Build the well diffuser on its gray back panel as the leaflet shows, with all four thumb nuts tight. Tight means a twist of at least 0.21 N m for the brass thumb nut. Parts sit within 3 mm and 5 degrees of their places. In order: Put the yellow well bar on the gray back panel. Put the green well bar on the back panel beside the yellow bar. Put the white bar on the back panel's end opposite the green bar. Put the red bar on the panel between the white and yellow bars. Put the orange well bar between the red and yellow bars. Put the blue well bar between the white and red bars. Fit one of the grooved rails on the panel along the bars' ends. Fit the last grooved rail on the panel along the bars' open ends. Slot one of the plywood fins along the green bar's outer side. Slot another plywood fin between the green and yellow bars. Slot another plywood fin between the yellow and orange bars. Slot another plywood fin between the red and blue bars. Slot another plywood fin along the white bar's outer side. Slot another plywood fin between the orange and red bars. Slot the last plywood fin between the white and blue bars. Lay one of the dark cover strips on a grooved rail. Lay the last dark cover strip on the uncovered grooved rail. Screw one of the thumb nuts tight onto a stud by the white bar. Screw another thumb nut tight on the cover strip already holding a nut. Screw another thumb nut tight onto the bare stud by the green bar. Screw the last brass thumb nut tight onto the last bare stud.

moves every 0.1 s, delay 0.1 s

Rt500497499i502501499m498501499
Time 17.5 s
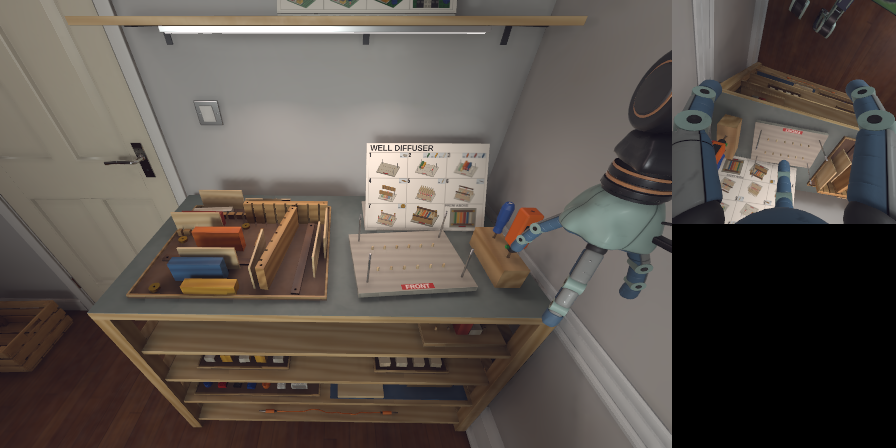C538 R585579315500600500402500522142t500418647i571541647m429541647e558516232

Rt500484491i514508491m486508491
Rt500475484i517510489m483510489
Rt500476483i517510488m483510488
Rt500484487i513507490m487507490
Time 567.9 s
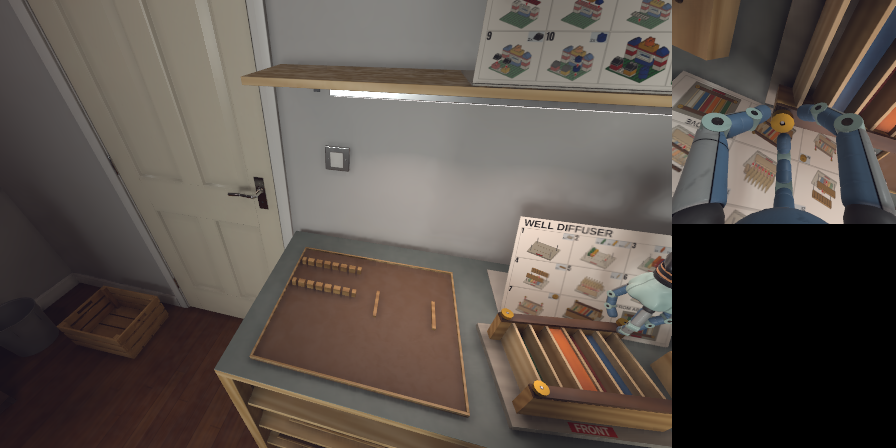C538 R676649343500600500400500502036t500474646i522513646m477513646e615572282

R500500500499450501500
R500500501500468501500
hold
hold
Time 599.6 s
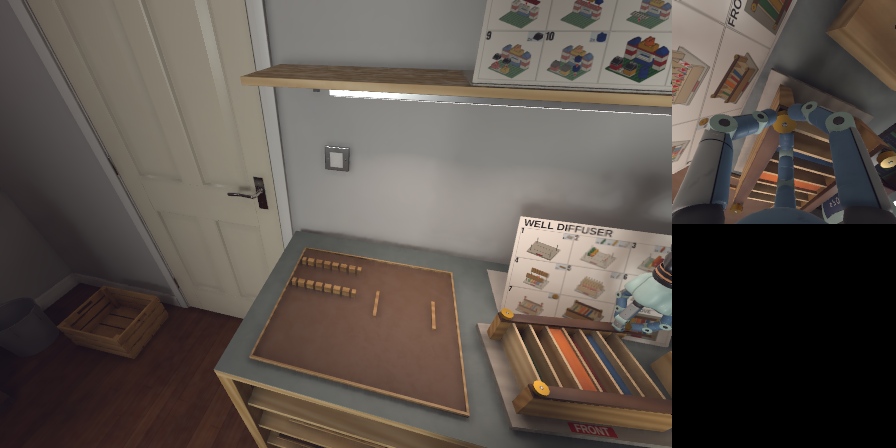C538 R676650343499600499478499402021t500482645i518503645m486512645e616575283

hold
R497500500500514500500
R497500500500524500500
R498500500500517500500
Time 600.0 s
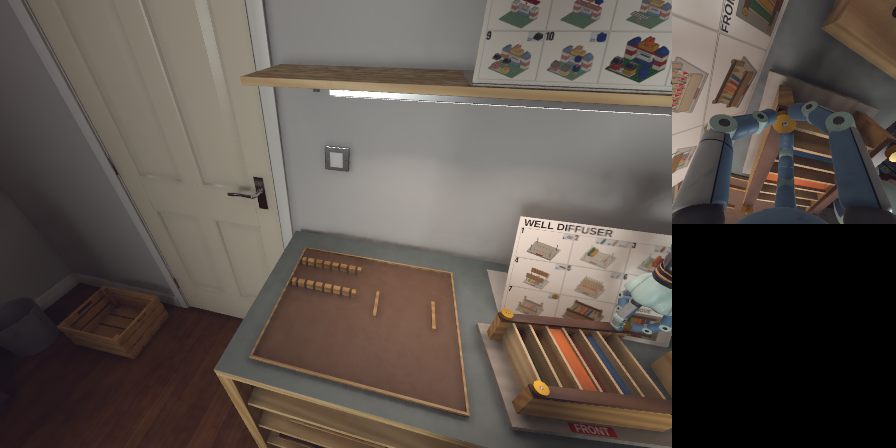C538 R676650343499600499459499409021t500482645i519502645m486512645e615575283

R498500500500507500500
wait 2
Rt500506497i488500496m507488495
Rt500501500i500499500m501500500
Rt500498500i502501500m498501500
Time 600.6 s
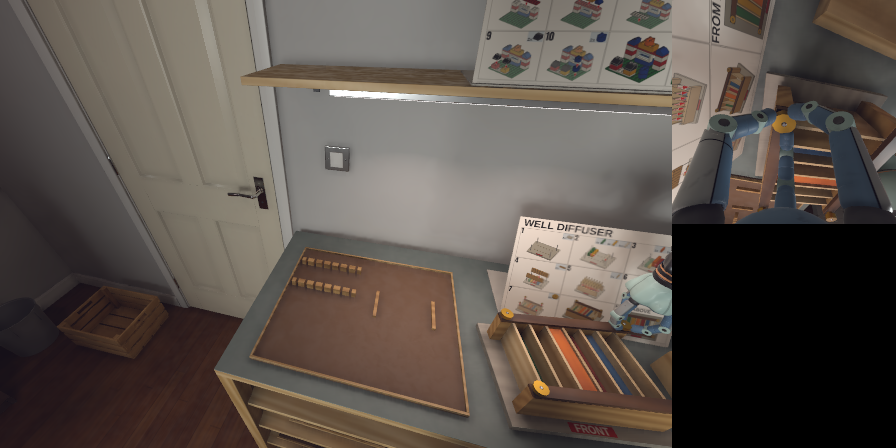C538 R676650343499600499457499410022t500481645i520502645m486513645e615575283

Rt500497500i503503500m495501500
R499500500t500496500m495501500
Rt500497500i501503500
Rt500499500m498501500
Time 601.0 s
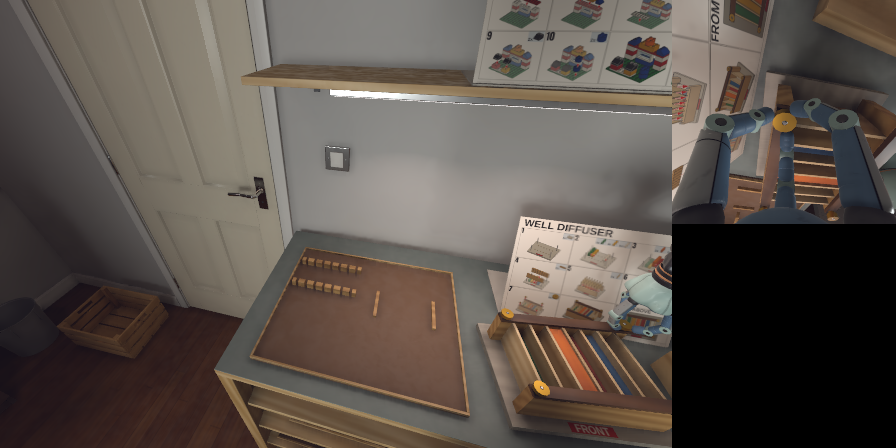C538 R676650343499600499456499410030t500477645i523504645m483514645e615574283

hold
R500498500t500499501i500504501m497500501
R500493500t500498501i500506501m496499501
R500488500t500497501i500507501m496499501
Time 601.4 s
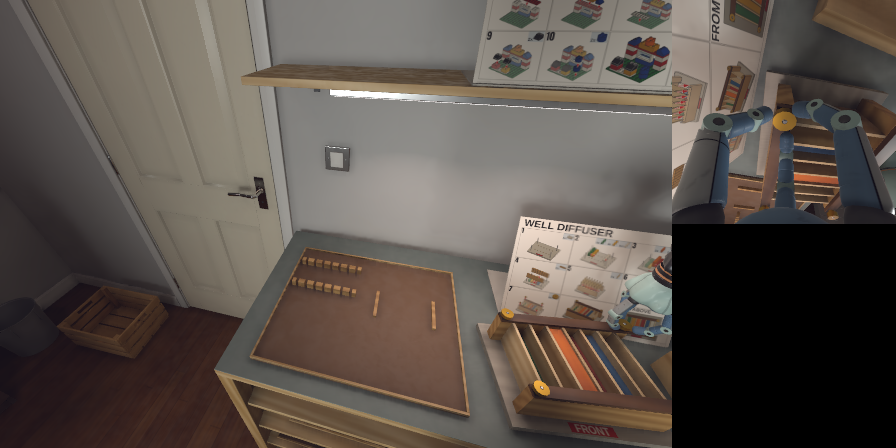C538 R676648343499600499456499410033t500476646i523508646m480515646e615574282

R500485499
R499481499
R499475499t500499500i500502500m499500500
R498470499
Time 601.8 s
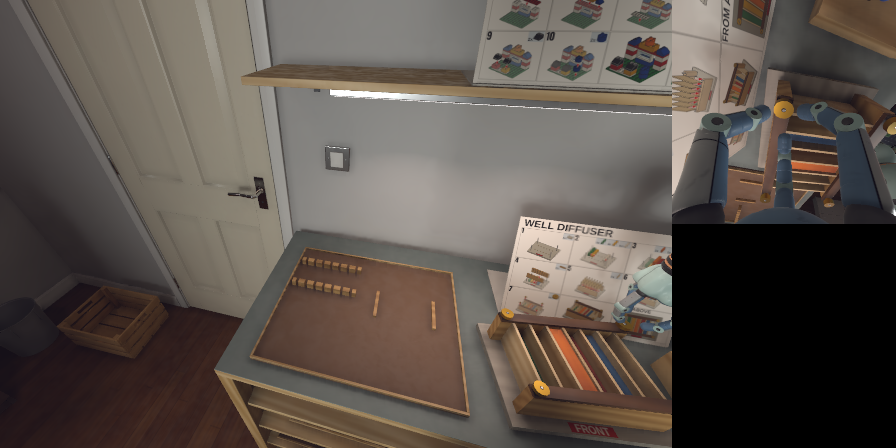C538 R676638342499600499456499410037t500474646i523513646m477514646e615571282

R498467498
R499469498
R499473498
R499480499
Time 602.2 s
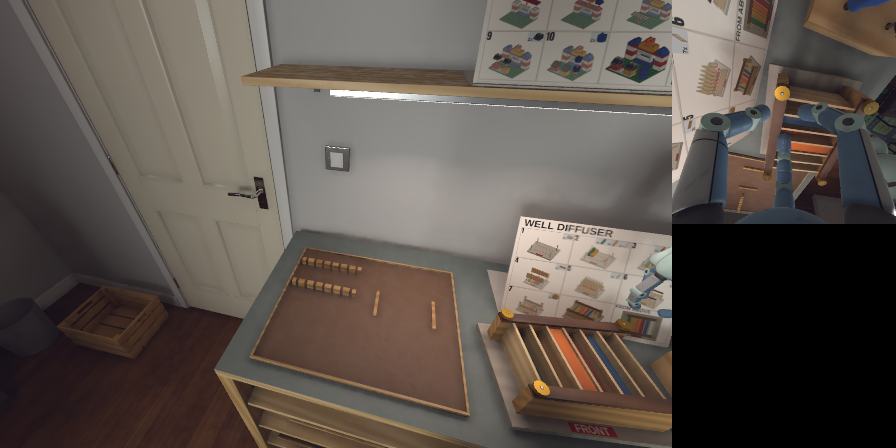C538 R675626342500600499456499410038t500473646i523514646m477514646e614569281

R499487499
R499493500
R500497500
hold
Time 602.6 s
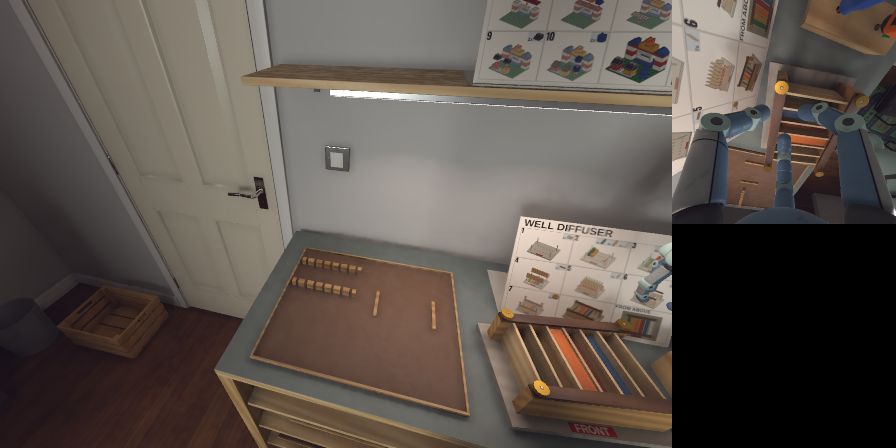C538 R675622342499600499456499410038t500473646i523514646m477514646e615570281

hold
hold
hold
hold
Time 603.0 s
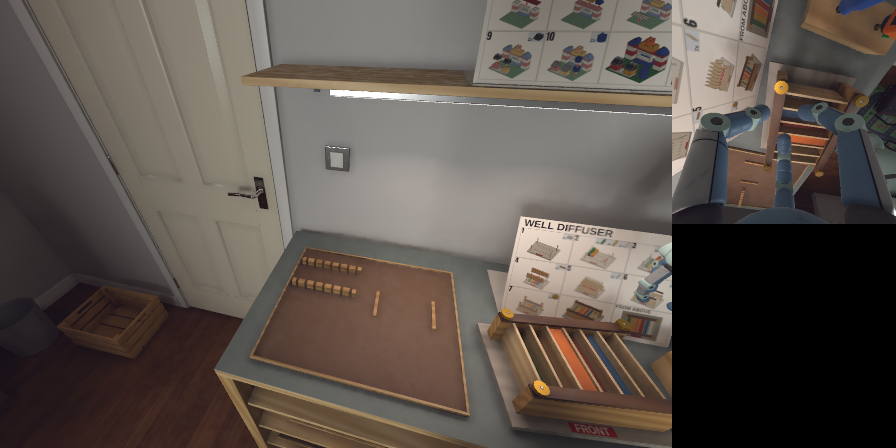C538 R675622342499600499456499410038t500473646i523514646m477514646e615570281

hold
hold
hold
hold
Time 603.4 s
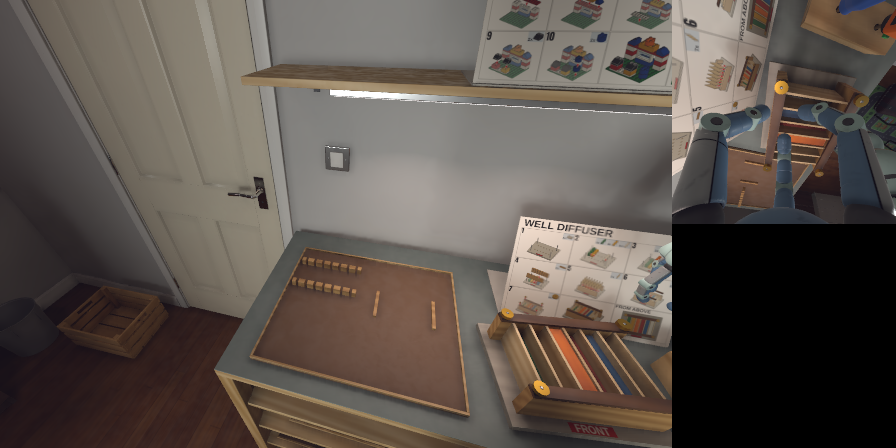C538 R675622342499600499456499410038t500473646i523514646m477514646e615570281

done
